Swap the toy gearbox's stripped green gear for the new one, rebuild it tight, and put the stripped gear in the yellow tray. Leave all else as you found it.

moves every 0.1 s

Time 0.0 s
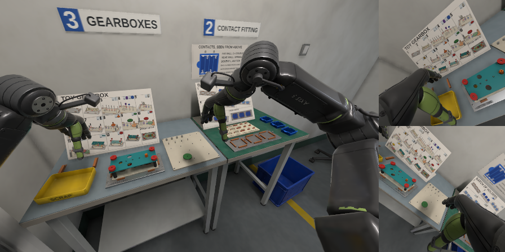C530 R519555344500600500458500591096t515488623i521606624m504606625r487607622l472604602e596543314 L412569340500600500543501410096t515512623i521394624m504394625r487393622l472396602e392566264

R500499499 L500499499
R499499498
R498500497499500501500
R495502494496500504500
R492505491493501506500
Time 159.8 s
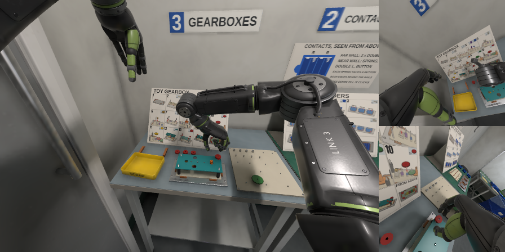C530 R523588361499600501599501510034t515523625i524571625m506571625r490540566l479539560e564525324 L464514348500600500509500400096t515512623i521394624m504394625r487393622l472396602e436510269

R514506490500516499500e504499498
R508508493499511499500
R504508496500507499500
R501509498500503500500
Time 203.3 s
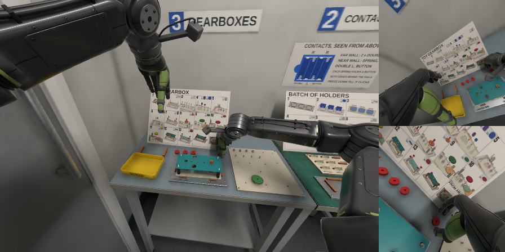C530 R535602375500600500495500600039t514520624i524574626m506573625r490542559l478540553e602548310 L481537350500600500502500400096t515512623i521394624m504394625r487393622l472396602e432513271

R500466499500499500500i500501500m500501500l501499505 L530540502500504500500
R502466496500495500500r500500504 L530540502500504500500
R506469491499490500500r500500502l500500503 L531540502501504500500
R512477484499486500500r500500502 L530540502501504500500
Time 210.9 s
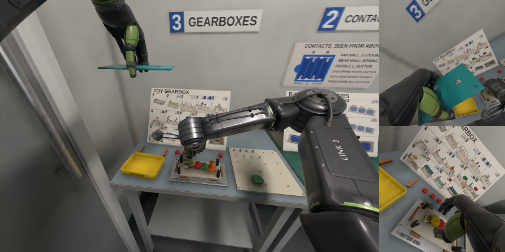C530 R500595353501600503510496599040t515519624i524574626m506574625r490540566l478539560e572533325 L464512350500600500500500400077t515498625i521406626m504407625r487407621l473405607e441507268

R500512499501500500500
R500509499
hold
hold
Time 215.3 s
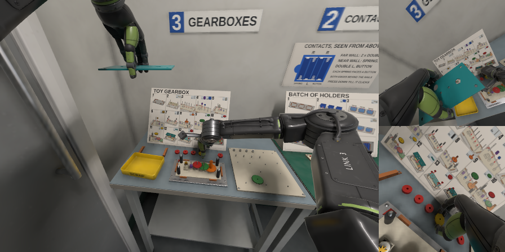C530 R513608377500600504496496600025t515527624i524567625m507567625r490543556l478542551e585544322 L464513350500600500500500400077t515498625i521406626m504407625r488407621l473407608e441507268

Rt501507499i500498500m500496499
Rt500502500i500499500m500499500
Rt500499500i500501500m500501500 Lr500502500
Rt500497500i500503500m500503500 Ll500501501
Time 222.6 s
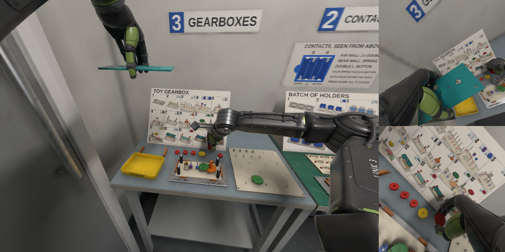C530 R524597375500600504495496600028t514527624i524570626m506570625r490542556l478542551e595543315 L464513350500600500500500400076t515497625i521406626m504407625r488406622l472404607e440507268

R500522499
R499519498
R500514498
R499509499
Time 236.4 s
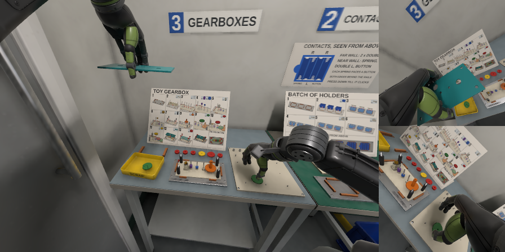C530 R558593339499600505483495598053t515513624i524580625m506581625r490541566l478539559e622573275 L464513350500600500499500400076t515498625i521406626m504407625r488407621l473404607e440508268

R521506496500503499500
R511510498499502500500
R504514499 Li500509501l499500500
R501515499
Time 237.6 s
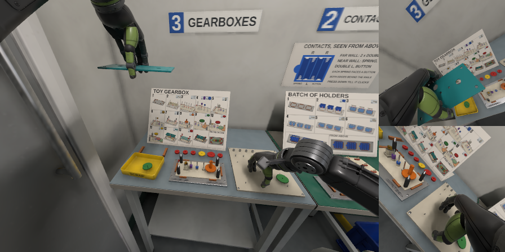C530 R563602338499600504485496599053t515513624i524580625m506581625r490541566l478539559e623578265 L464513350500600500500500400076t515498625i521406626m504407625r488407621l472405607e440507268

R503490499501496500500e498505498
R507491500500494500500e498507496
R512494501499492500500e499509491
R518497501499485500500e498511485
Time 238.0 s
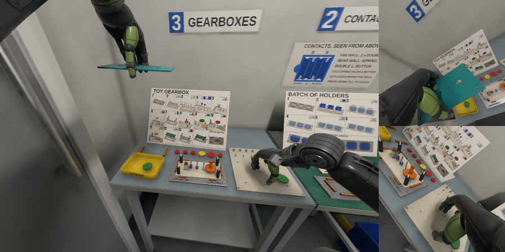C530 R567599338499600504474496596053t515513624i524580625m506581625r490541566l478539559e622581263 L464512350500600500500500400076t515498625i521406626m504407625r488407621l472405607e441507268

R524497501500477500500e498512482
R530498501500473501500e498511484
R533499501500472501500e498507492
R528500502500475500500e499503499
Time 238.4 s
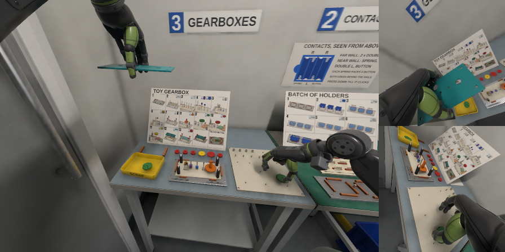C530 R580598339497600503439496579053t515513624i524580625m506581625r490541566l478539559e621585257 L464513350500600500500500400076t515498625i521406626m504407625r488407621l472405607e440508268

R521501501500480500500e500500503
R514502501500487500500e500500503 Lt501486500r499503501
R510504500500493500500
R505505500500496499500
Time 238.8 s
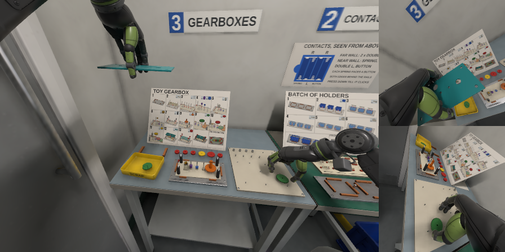C530 R586600340496600503427495568053t515513624i524580625m506581625r490541566l478539559e621585258 L464513350500600500500500400076t515497625i521406626m504407625r487407622l472405607e440507268

R502506499500497499500
Lt500487501r500502500l500499500
hold
R499499500
hold
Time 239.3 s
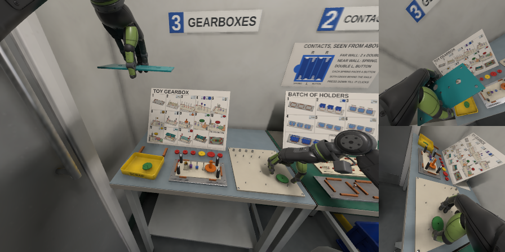C530 R587602340497600503425496566053t515513624i524580625m506581625r490541566l478539559e621585258 L464513350500600500500500400076t515498625i521406626m504407625r487407622l472404606e440507268

hold
R501499499 Lt499487500r501501500l500499499
R503499499
R505499499 Ll500503501
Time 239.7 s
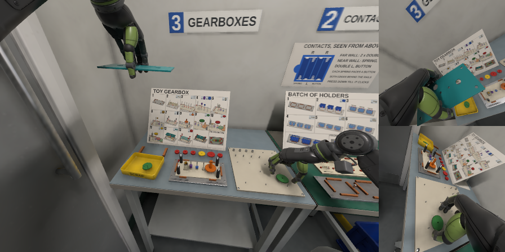C530 R588602339497600503425496566053t515513624i524580625m506581625r490541566l478539559e621585258 L464513350500600500500500400076t515497625i521406626m504407625r488407622l472403606e440507268

R504499499
R502499500
Lt501487501r500503500l500500501
hold
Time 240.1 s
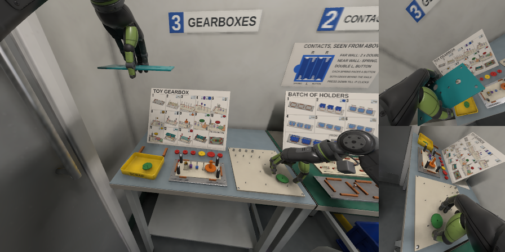C530 R589602340497600503425496566053t515513624i524580625m506581625r490541566l478539559e621585258 L464513350500600500500500400076t515497625i521406626m504407625r488407622l472404607e440507268

hold
hold
R499499499
R499501499
R499503499
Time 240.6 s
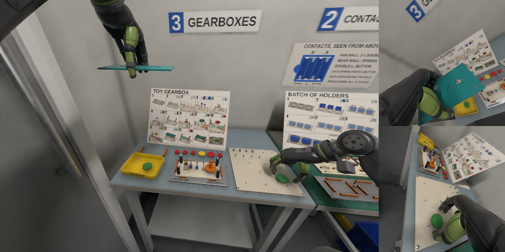C530 R589602340497600503425496566053t515513624i524580625m506581625r490541566l478539559e621585257 L464513350500600500500500400076t515498625i521406626m504407625r488407622l472406607e440507268

R500504499
R500505500
R499505500
R499504500
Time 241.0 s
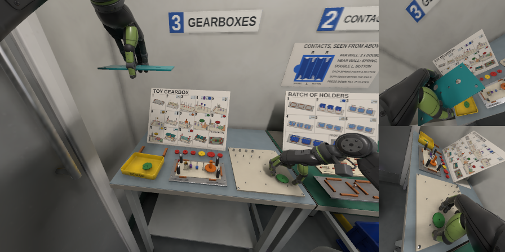C530 R589604340497600503425496566053t515513624i524580625m506581625r490541566l478539559e621586257 L464513350500600500500500400076t515498625i521406626m504407625r488407622l472406607e440507268

R499503499
R499502499
R499501499
R499501500
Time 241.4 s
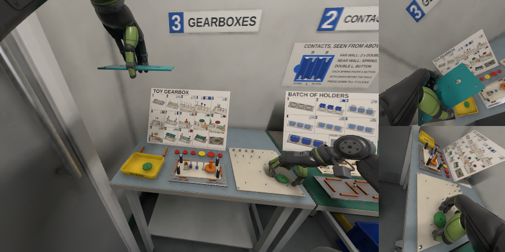C530 R589606339497600503425496566053t515513624i524580625m506581625r490541566l478539559e621586256 L464513350500600500500500400076t515498625i521406626m504407625r488407622l472405607e440507268

R499502500
R499499499 Lt499486501l501499499
R500499499
hold
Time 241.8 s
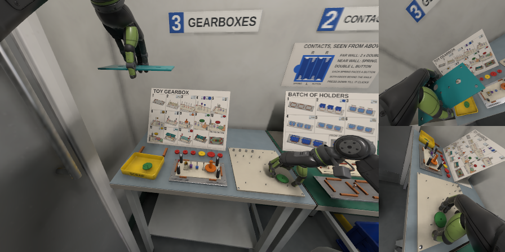C530 R589606339497600503425496566053t515513624i524580625m506581625r490541566l478539559e621586256 L464513350500600500500500400076t515498625i521406626m504407625r488407622l473406607e440507268

hold
Ll499497499
hold
Rt499500500
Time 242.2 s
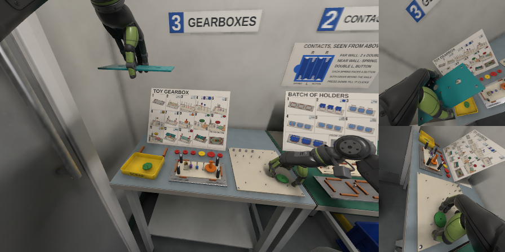C530 R589606339497600503425496566053t515513624i524580625m506581625r490541566l478539559e621586256 L464513350500600500500500400076t515498625i521406626m504407625r488407622l473405607e440507268

R499498500 Ll499501500
hold
Ll500498499
Ll501501501
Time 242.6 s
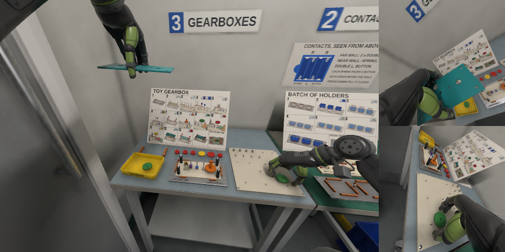C530 R589606339497600503425496566053t515513624i524580625m506581625r490541566l478539559e621586256 L464513350500600500500500400076t514498625i521406626m504407625r488407621l472403606e440507268

Ll500503502
Ll500498499
Lt501486500i499509501l500499499
Ll500499500
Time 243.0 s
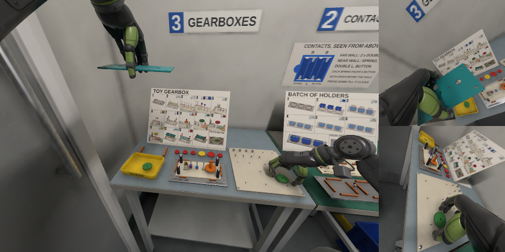C530 R589606340497600503425496566053t515513624i524580625m506581625r490541566l478539559e621586256 L464513350500600500500500400076t514498625i521406626m504407625r488407621l473404606e440507268

hold
R499499500
hold
hold
Rt500502500i500498500m500498500 Lt500487501l500499499
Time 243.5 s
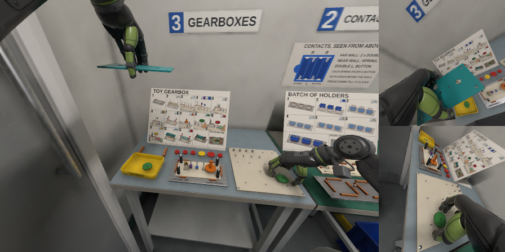C530 R589606340497600503425496566053t515513624i524580625m506581625r490541566l478539559e621586256 L464513350500600500500500400076t515497625i521406626m504407625r488407621l472403606e440507268

Rt500512500i500488500m500488500
hold
Rt500511500i500493500m500489500 Ll500503502
Rt501503499m500499499
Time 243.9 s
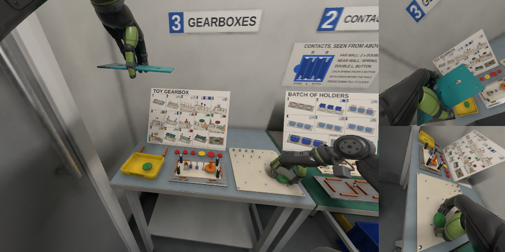C530 R589606340497600503425496566035t515521625i524571626m506571626r490541566l478539559e621586256 L464513350500600500500500400076t515497625i521406626m504407625r488407621l472403606e440507268

Rt501511497i499496499m500497498r500500498l501501498
Rt502519495i499492498m500493497r500500497 Ll500498499
Rt501519495i499491497m500491497l501501497 Ll500499500
Rt501520495i499489497m500489497r500500497
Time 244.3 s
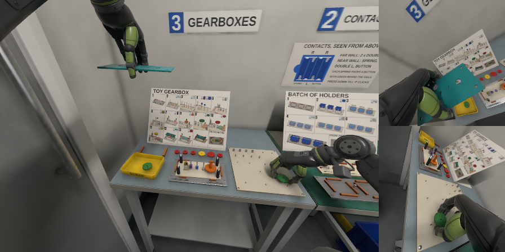C530 R589606340497600503425496566032t515524624i524570625m506572625r490541563l479540557e621586256 L464513350500600500500500400076t515497625i521406626m504407625r488407621l473404607e440507268

R499497499r500500497l500500498
R499495499i498490498l500500498
R499492500r500500497l500500498 Li500509501l500499500
R499487500
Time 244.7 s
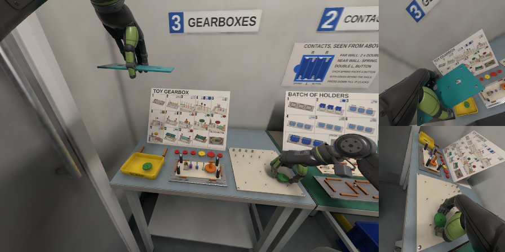C530 R589604340497600503425496566032t515524624i524569625m506571625r490541560l479540554e621585256 L464513350500600500500500400076t515497625i521406626m504407625r488407621l472403606e440507268

R499484500r500501497l500501498
R499482499500501500500 Ll500501501
R496478500500504500500
R492474501500507500500r500501498l500501499e501495510 Ll500499500
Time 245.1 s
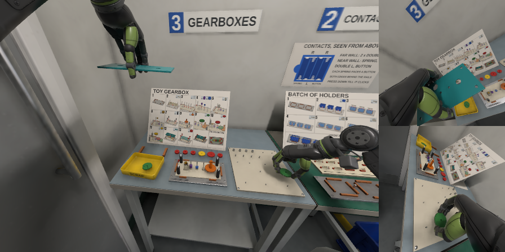C530 R589598339497600503426496567032t515523624i524569625m506571625r490541557l478541552e622583259 L464513350500600500500500400076t515497625i521406626m504407625r488407621l473404607e440507268

R483474502500508500500e501494512 Ll500497499
R473477504500510499500e502490513 Ll500499500
R462485506500511499500e502488515 Ll500501500
R453492506500511500500e501486519
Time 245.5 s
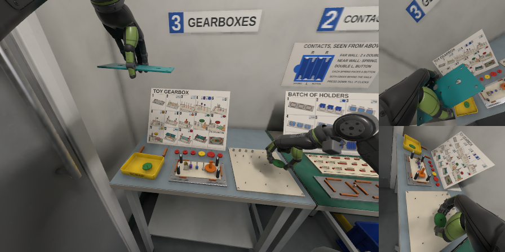C530 R577588341498600503438496578032t515523624i524569625m506571625r490542556l478542551e622579265 L464513350500600500500500400076t515497625i521406626m504407625r488407621l473404606e440507268

R450497507500511500500e500482523
R449499507501511500500e498478528 Li500510501l499500500
R449499507501510500500e496475532
R450499507501510500500e492472537
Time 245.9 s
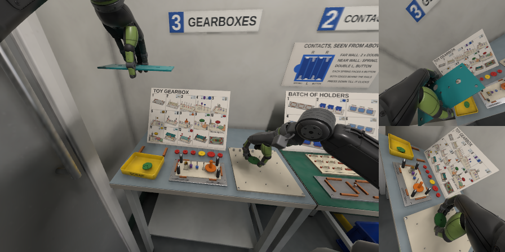C530 R558587344498600503449496586032t515523624i524569625m506571625r490542556l478542551e622569277 L464512350500600500500500400076t515498625i521406626m504407625r488407621l473406607e441507268

R450498508501511500500
R450499507500511500500
R450499507500511500500
R450499507501511500500
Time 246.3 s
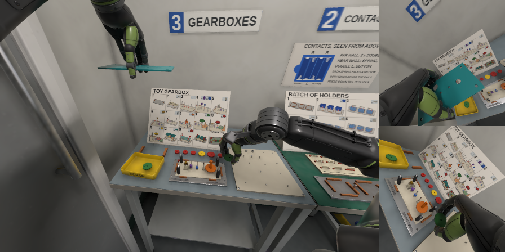C530 R533587348499600503464497593032t515523624i524569625m506571625r490542556l478542551e613554297 L464513350500600500500500400076t515498625i521406626m504407625r488408622l473406607e440507268

R454500507501511500500e463469542
R461501506501511500500e465474534
R471503504501508501500e472483523 Lt498486500r500503500l500499499
R481505501501505501500
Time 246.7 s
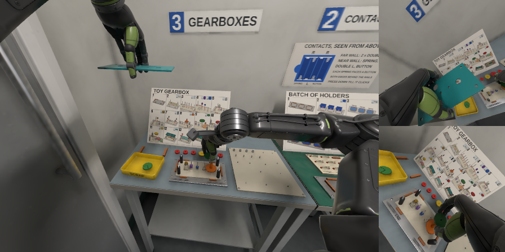C530 R516588351499600503478497597032t515523624i524569625m506571625r490542556l478542551e598543313 L464513350500600500500500400076t515498625i521406626m504407625r488408621l473406607e441507268

R489506500
R495508499501501500500
R498508499
R499507499
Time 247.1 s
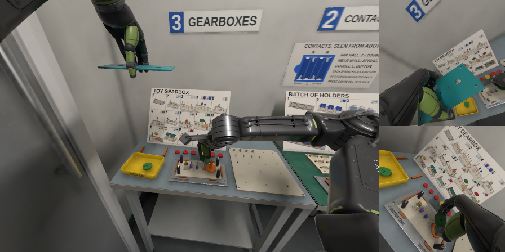C530 R513592351499600504481496598032t515523624i524569625m506571625r490542556l478542551e595542315 L464512350500600500500500400076t515498625i521407626m504407625r488408621l473406607e441507268

R500504499500500500500
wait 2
R499499498
hold
R499499499
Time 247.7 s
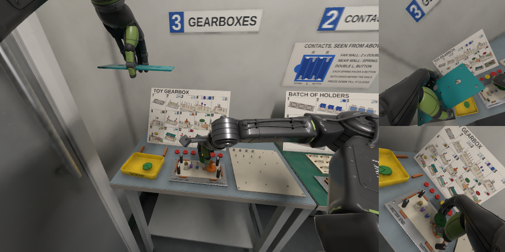C530 R513594351499600504481496598032t515523624i524569625m506571625r490542556l478542551e595543316 L464513350500600500500500400076t515498625i521407626m504407625r488408621l473406607e441507268

R499500499
R498500499 Lt500486501r500502500l499498499
R498500499
R498500499
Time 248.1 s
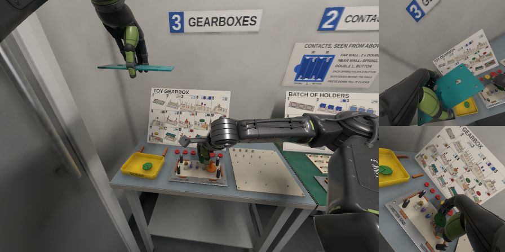C530 R512594351499600504480496598032t515523624i524569625m506571625r490542556l478542551e594543316 L464513350500600500500500400076t515498625i521407626m504407625r488408621l473406607e441507268

R499500499
hold
R500500499
hold
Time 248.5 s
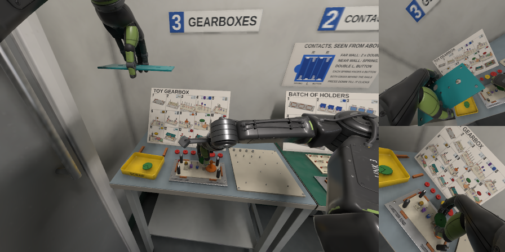C530 R512595351499600504480496598032t515523624i524569625m506571625r490542556l478542551e594543316 L464513350500600500500500400076t515498625i521407626m504407625r488408621l473406607e441507268

hold
R499499499
R499500499
R500500499
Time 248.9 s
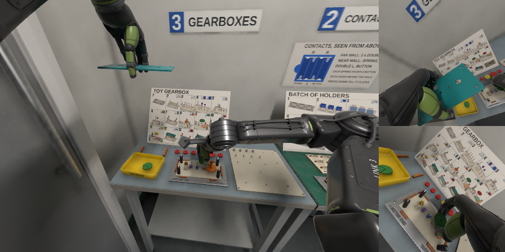C530 R512595351499600504481496598032t515523624i524569625m506571625r490542556l478542551e594543316 L464513350500600500500500400076t515498625i521407626m504407625r488408621l473406607e441507268

R500500499
Ll499497499
R499500499
hold
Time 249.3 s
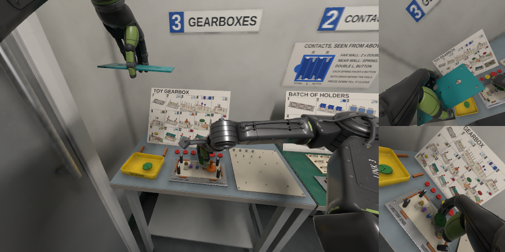C530 R512596351499600504480496598032t515523624i524569625m506571625r490542556l478542551e594544316 L464513350500600500500500400076t515498625i521406626m504407625r488408621l472404606e441507268

Lt499486500i500508501r500501500l500501500
hold
Ll500499500
Lt500487501i500509501r500503501l500501501
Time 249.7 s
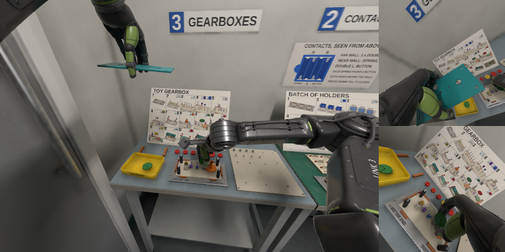C530 R512596351499600504481496598032t515523624i524569625m506571625r490542556l478542551e594544316 L464513350500600500500500400076t514497625i521406626m504407625r487407621l472403606e441507268

hold
Ll500499500
R500500498
R500503498
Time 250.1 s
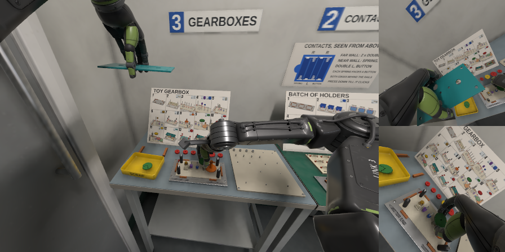C530 R512596351499600504481496598032t515523624i524569625m506571625r490542556l478542551e594544316 L464513350500600500500500400076t514497625i521406626m504407625r487407622l472403606e441507268

R500505499 Lr500501500
R499504499
R499504499
R500504498
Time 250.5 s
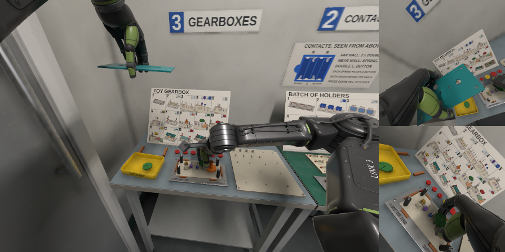C530 R512599351499600504481496598032t515523624i524569625m506571625r490542556l478542551e594545317 L464513350500600500500500400076t514497625i521406626m504407625r487406622l472402606e441507268

R500504498
R500504499
R499504499 Lt502487500l500499499
R499504499
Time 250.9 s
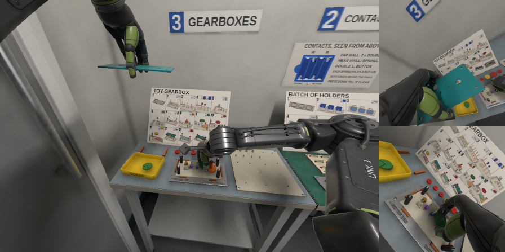C530 R512601351499600504481496598032t515524624i524569625m506571625r490542556l478542551e594546317 L464513350500600500500500400076t514497625i521406626m504407625r487406622l472402606e441507268

R499504498 Li499509501l500497499
R500504498 Ll500505503
R500503499
Lt500488501l500498499
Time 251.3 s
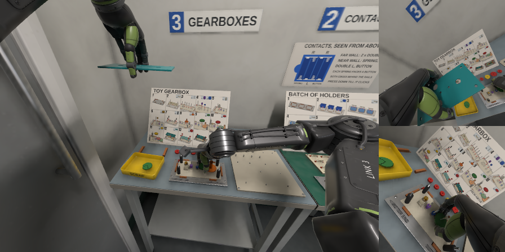C530 R512603351499600504481496598032t514524624i524569625m506571625r490542556l478542551e594546317 L464513350500600500500500400076t515497625i521405626m504407625r487407622l472405607e441507268

Lt500487501i500510501r500503500l500497499
Li500509501r500502500l500499500
Rt501518496i499492498r500501500 Ll500501500
Rt500508499i500496500m500495499
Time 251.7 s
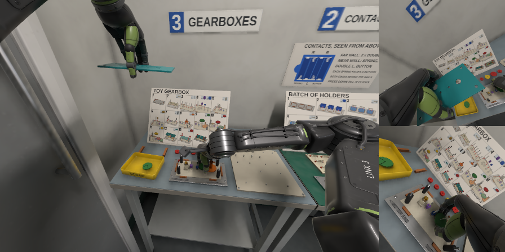C530 R512603351499600504481496598032t514523624i524569625m506571625r490543556l478542551e594546317 L464513350500600500500500400076t515497625i521405626m504407625r487407622l472403606e441507268

Rt500499500i500501500m500501500r500499500
Rt500498500i500503500m500503500r500499500 Lt500487500l500504502
Rt500496500i500505500m500505500
Rt501493500i500508500m500507500r500499502l500499501
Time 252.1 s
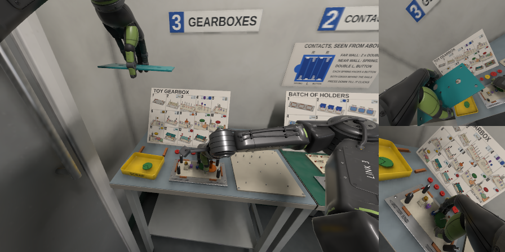C530 R512603351499600504481496598038t514521624i524572625m506574625r490542556l478542551e594546317 L464513350500600500500500400076t515497625i521405626m504407625r487407622l472404607e441507268

Rm500505500r500499506l500500503 Lt499487501i500510502r501503500l501500500
Rl500499503
Rl501497504 Ll500496498
Rr500500502l501498504
